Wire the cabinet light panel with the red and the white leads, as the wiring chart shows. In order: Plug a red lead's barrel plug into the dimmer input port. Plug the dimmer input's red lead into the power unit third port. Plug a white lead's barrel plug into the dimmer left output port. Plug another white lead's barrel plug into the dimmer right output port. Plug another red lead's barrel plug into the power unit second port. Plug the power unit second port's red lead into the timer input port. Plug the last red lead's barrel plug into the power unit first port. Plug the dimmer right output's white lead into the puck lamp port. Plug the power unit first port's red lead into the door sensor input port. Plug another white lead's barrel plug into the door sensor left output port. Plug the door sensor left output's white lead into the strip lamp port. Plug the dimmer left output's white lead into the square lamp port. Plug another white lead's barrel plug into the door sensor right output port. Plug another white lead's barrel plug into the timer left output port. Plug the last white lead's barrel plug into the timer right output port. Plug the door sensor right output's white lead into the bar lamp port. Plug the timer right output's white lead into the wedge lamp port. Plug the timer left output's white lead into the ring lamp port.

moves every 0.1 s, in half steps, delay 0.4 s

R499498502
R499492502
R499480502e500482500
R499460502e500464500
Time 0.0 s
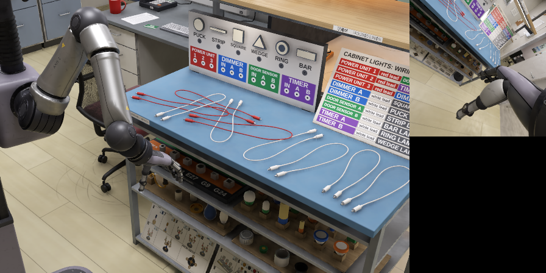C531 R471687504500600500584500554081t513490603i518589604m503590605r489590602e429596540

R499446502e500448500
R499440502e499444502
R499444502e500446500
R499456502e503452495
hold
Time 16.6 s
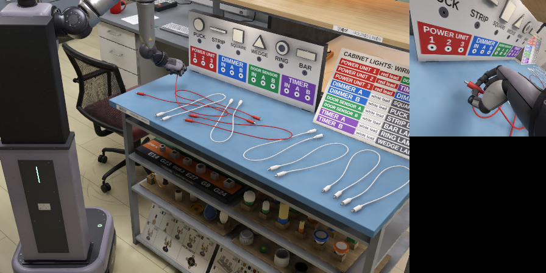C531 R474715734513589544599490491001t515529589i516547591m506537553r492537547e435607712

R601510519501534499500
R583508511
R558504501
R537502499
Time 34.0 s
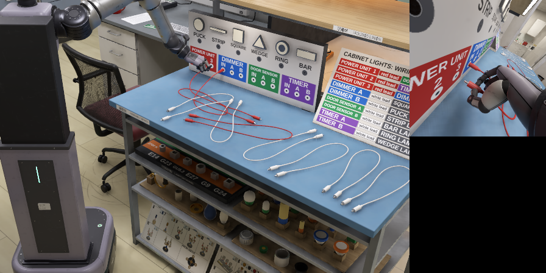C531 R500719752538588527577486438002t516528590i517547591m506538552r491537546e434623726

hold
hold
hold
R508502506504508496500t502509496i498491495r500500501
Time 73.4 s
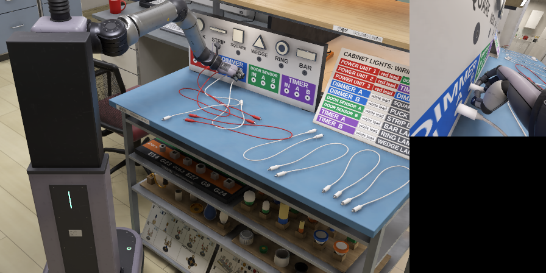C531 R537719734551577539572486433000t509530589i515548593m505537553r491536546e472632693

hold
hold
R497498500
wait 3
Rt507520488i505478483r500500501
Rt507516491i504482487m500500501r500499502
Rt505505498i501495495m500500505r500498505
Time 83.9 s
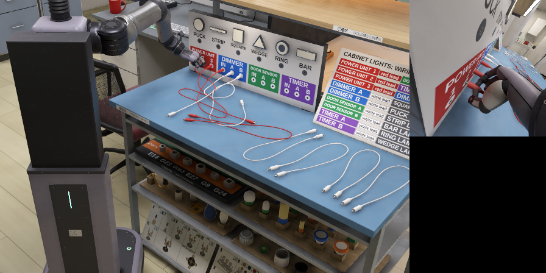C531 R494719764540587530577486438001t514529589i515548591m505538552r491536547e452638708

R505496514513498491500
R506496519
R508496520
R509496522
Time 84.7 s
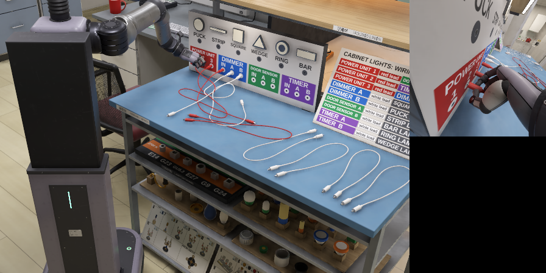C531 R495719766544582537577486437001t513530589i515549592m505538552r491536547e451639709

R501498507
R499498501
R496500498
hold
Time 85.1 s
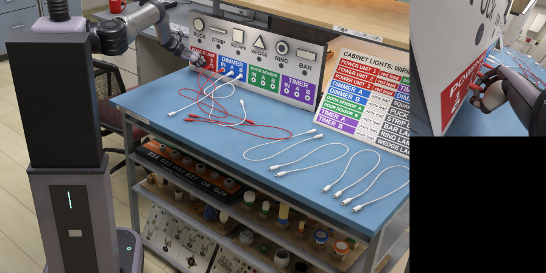C531 R496719766545582536576486437000t511530589i515549592m505538552r491536547e451640709

hold
hold
hold
Rt505518489i505480485m500500501
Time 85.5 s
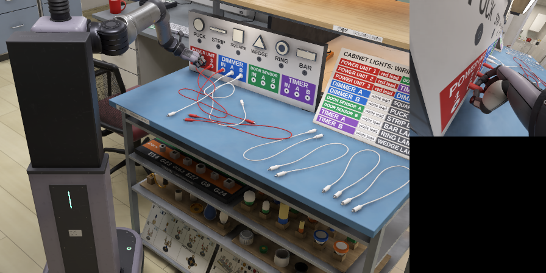C531 R496719766545582537577487437000t512530589i515549592m505538552r491536547e451639709

Rt503509496i502489493m500499504r500499503
Rt502498500i500502498m500498507r500498506
Rt502492502i499508499m500498507r500498506
R499498501t502491502i499509499m500499506r500499506
Rt501492501i499508500m500501504r500500504
Rt500497500i500503501m500500502r500500503
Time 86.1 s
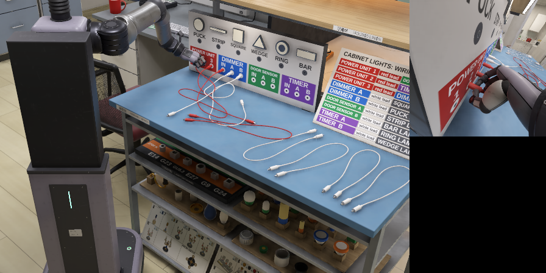C531 R496719766545582537577486437000t513530589i515549592m505537554r491535548e451639709

Ri500500501m500501502r500500502
R493492493r500500502
R482478481t500501500
R476464459500506500500
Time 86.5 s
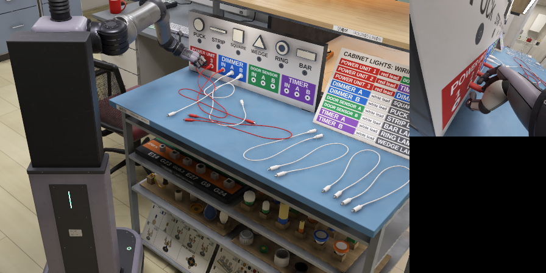C531 R495719767544582537577486438013t515521591i514558591m505536561r492534555e451638709

R480456428499516501500r500500499
R498458398498532504500
R521466372500550506500
R541478356501564510500e559454449
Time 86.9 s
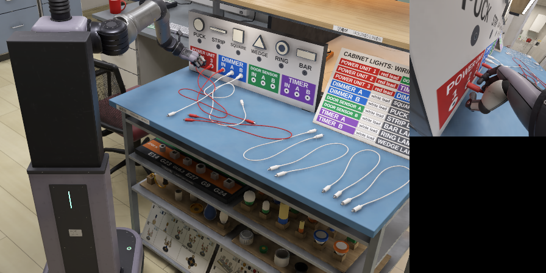C531 R494717765544582537577486437013t514522591i514557592m505537563r492534557e451637709

R556488348501570510500
R563496347502572509500
R567502348502572509500
R570506349505570509500
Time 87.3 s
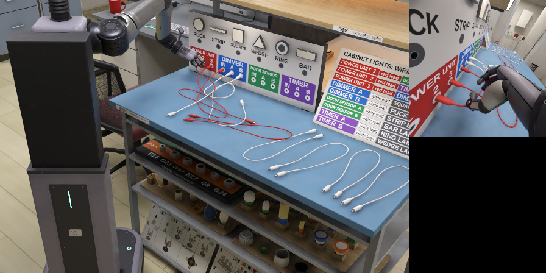C531 R495711749549583528564488424012t514522591i514557592m505537563r492534556e456626704

R574510350505568509500
R574514350505566509500
R575518352504564507500
R575520354505560506500
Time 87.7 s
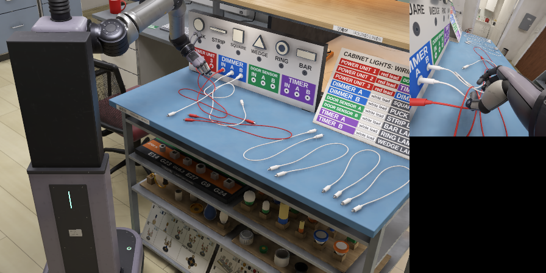C531 R505711724552585510530492405012t514522591i514557592m505537563r492534556e468622694

R575524354506558503500
R572526360506552503500
R566526371504546502500
R556524386504536502500
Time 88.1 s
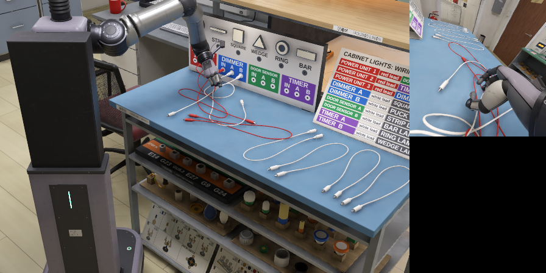C531 R518713699548588494494496400012t514522591i514557592m505537563r492534556e480623679

R545522407503524500500
R533516429
R522512450
R513506469
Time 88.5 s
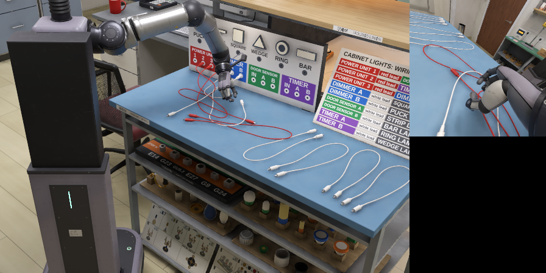C531 R530718676543589483465499406012t514522591i514557592m505537563r492534556e487627666

hold
R502500493
hold
hold
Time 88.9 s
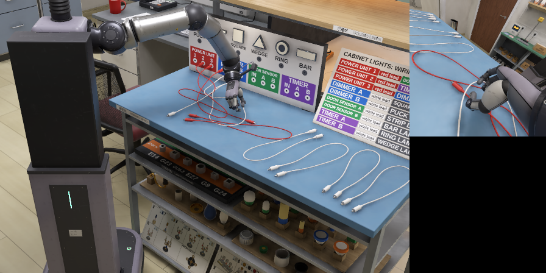C531 R536721665541589481458500409012t514522591i514557592m505537563r492534556e489629661

R497498500
hold
R507506496500502500500
R519516491
R529532487500504500500
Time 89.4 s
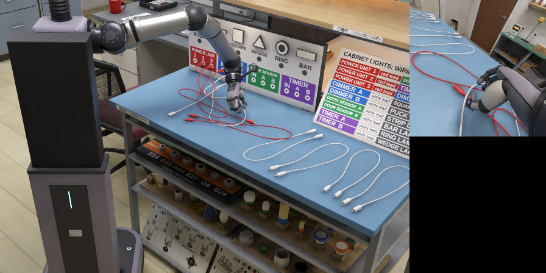C531 R536721663541589481458500409012t514522591i514557592m505537563r492534556e489629661

R533544486
R527546486500504500500
R520540487
R510530488
R505520490t500503500i500496500
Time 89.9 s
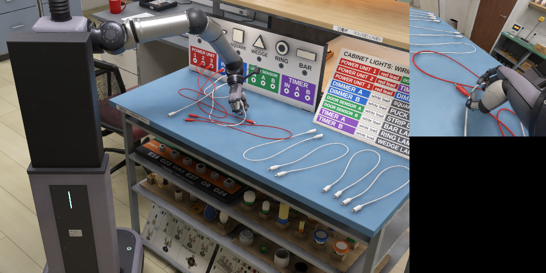C531 R539723662541589481458500409012t514522591i514557592m505537563r492534556e490633659

Rt500504500i500495500
R497504503i500495500
R497502503t500503500i501495500
Ri501495500
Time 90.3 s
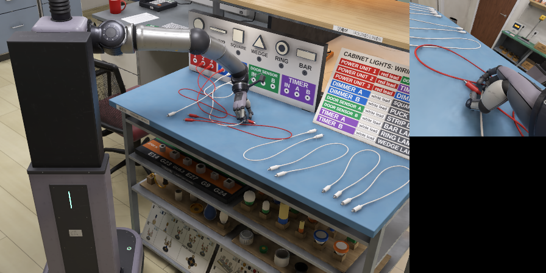C531 R543731661540590480456500410012t514522591i514557592m505537563r492534556e491649650

Rt500502500i501495500
Rt500502500i500495500
Rt500500499i500498499
Rt501510494i502490494m500500498r500500498
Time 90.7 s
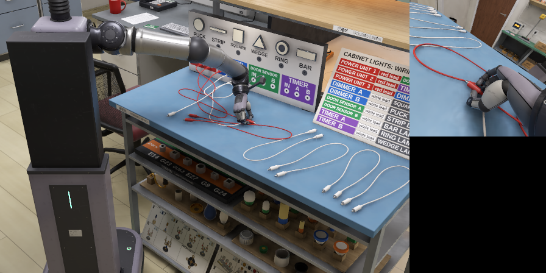C531 R543732660540589480456500410006t515526591i515553592m505537563r492534556e491653648

Rt503518489i504483489m500500497
Rt503521487i504481487r500500497
R501490504m500500497
R504482510i504481486m500500497r500500498
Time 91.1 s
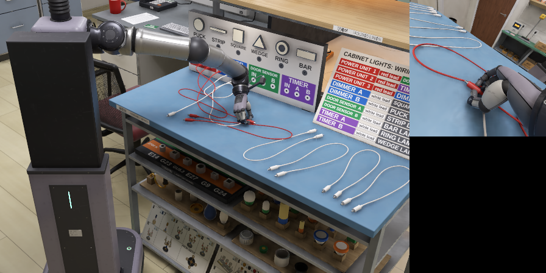C531 R543732660540589480456500410003t515527591i515549592m505537563r492534556e491653648

R513464520500498500500t503521487i504480486r500500498
R523446531499494499500t503518490i504483488m500500497r500500498
R534434540497478500500t502513493i503486492r500500498
R545430546496460501500t502510495i502490494m500500497r500500498
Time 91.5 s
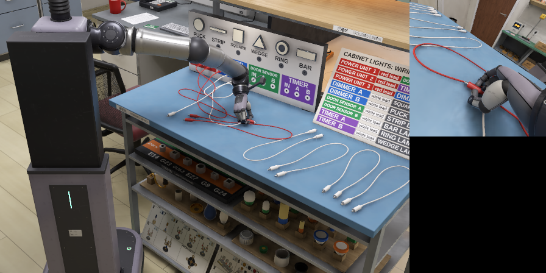C531 R543732660540589480456500410001t514528590i516548591m506537560r492534553e491653648

R553438549493440501500r500500498
R556448552493428501500t501511495i502489494m500500498r500501498e498418545
R555460550492422500500e495416548
R552470547492422500500t502512494i501487492m500501498r500501499e491428541
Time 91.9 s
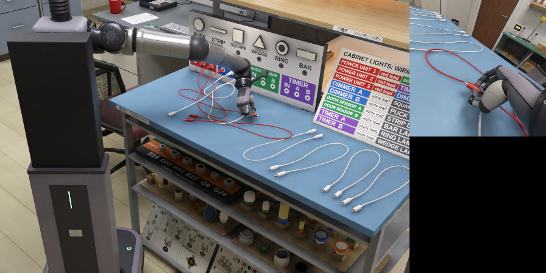C531 R547725665541589481459499409001t514529590i515547592m506537556r492534551e491652650

R551482543492422500500t502515493i501486491r500501499
R551490540493422498500t503517491i503484489m500501499
R552498539493420498500t503519489i504482487r500501499
R551504540494420497500t503520487i504480485r500501499
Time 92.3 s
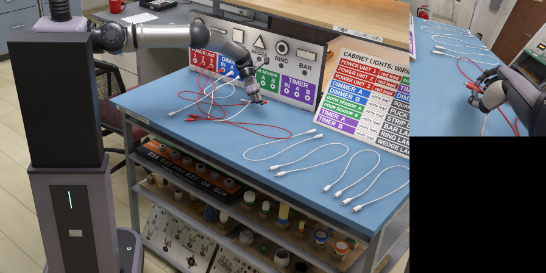C531 R557716673545589493495495400001t514528590i517547592m506537554r492534548e491641655

R545508537494426497500t504522485i505479483
R541512536496434496500
R534514531496448496500
R529516525497460497500
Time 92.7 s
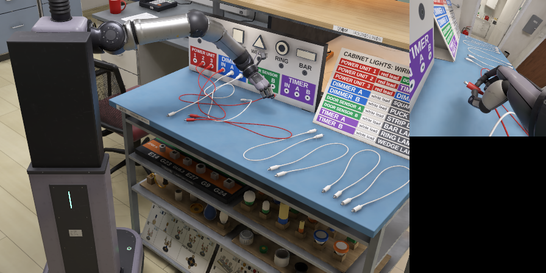C531 R565714681545589510538491408002t514529591i515547592m506538552r492535547e490634659

R520514522499474499500
R515510513500486497500t504520487i505480485
R508504509t503516490i504483488
Rt502512494i503487492m500500499r500501499
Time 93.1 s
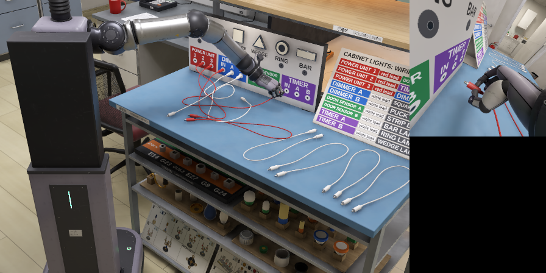C531 R573716687540589523570487429001t514529591i515547592m506538552r492536547e490635658

R501500501t501511495i502489493
R500498500
Rt501511494m500500501
hold
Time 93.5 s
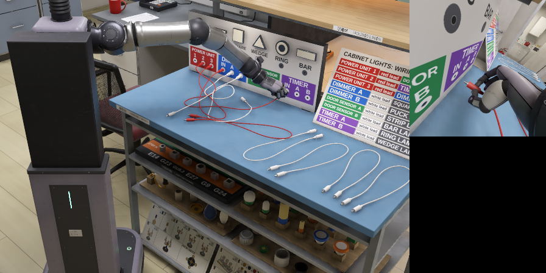C531 R576719690538588527577486438001t514529591i515547593m506538552r492536547e491640656

hold
hold
Rt503511494r500499501
hold
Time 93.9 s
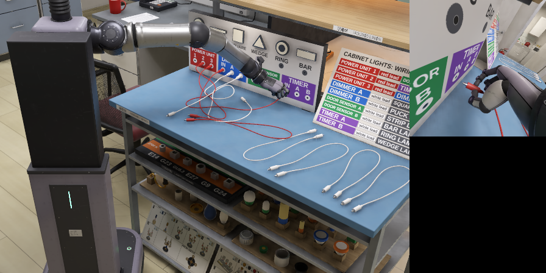C531 R576719691538588528577486438002t513528591i519547593m506538552r492537546e491642655

hold
hold
Re500494508
Re499490520
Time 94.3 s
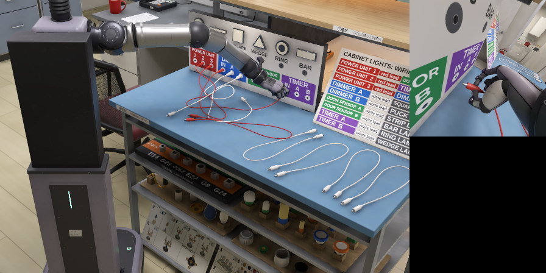C531 R576719690538588528577486438002t513528591i519547593m506538553r492537546e491642655

Re495484530
R496496501e494484535
Re491484538
R497498503500502500500e493494539
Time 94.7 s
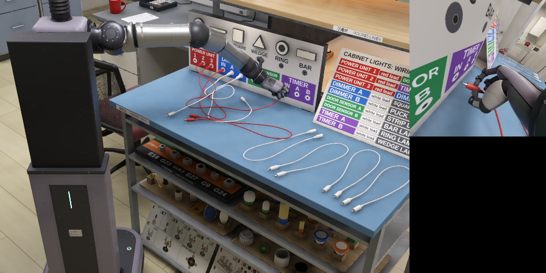C531 R576719690538588528577486438002t513528591i519547593m506538553r492536547e491642655

R507500507503510497500t504512494i499489493e493514534
R516500515507518493500
R519502515507518493500
R515502513
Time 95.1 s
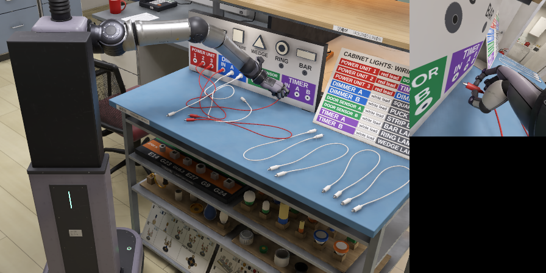C531 R576719691538588528577486438002t513528591i519547593m506538553r492536547e490639660

R508500512503504497500t502513493
R502496511503500497500
R497492511504498496500
R492486512504496496500t502514492i503487492
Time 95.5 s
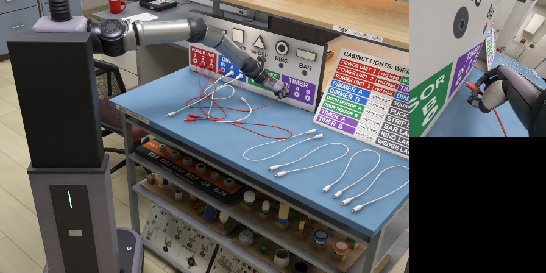C531 R579719692542586527572486432002t515528591i515547592m506538553r492536547e489642666

Rt502516491i503485490
Rt503518490i504483488
Rt503519488i504481486
Rt504521486i505480484
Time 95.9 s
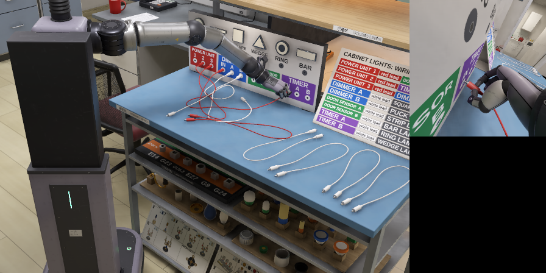C531 R580720694544585528571486431002t515528591i515547592m506538553r492536547e488645668

Rt504522485i505479483
hold
R494494503
R486494494
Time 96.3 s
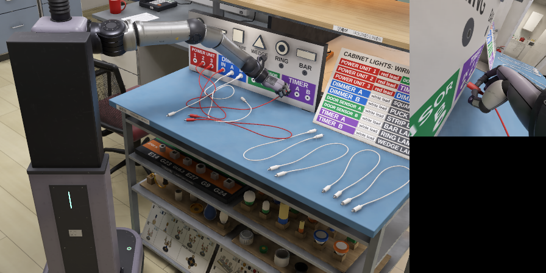C531 R580719694545584529571486431002t514529591i515547593m506538553r492536547e488644667

R482496487
R480498481t503520487i504480485e507480469
R484498482t502516491i503484489m500500499r500501499
R486498488t501511494i502488493
R492498494
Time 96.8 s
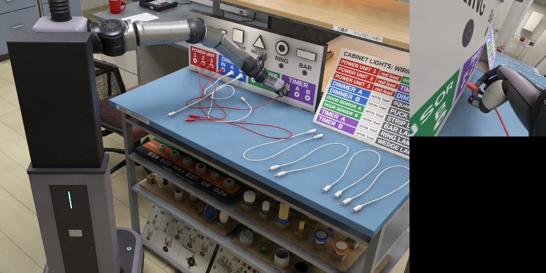C531 R579718695545584530572486432001t514529591i515547593m506538553r492536547e488643667

hold
Rr500500501
hold
hold
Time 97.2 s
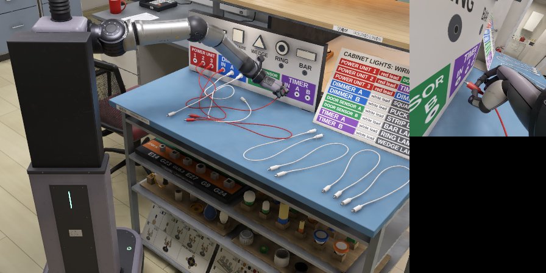C531 R577718692545584530572486432001t514529591i516547593m506538552r492537546e490640663

R503502506496500501500
R509506510493500504500
R512508510493500504500
R511504512
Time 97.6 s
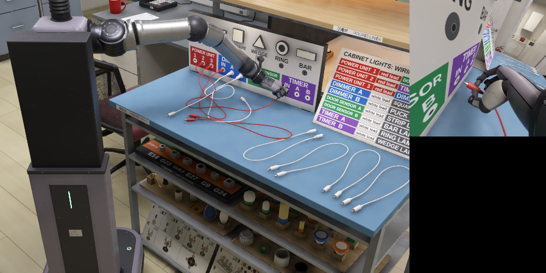C531 R577718692545584530572486432002t514529591i517547593m506538552r492537547e490639663

R508500512500498500500
R505498512503498497500
R502492509504498496500
R498488507504498496500
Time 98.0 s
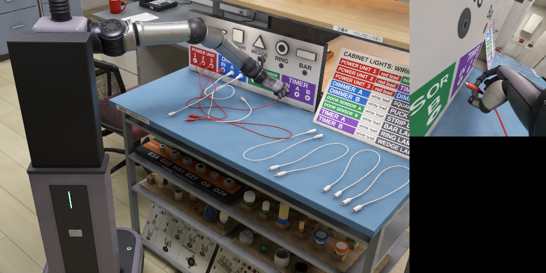C531 R578720693543586527572485432002t514529591i517547593m506538552r492537547e489643665

Rt503512494i501487492m500500501r500499500
Rt504514492i502485490
R497494503501500499500t504516490i502484488
Rt505518489i504482487
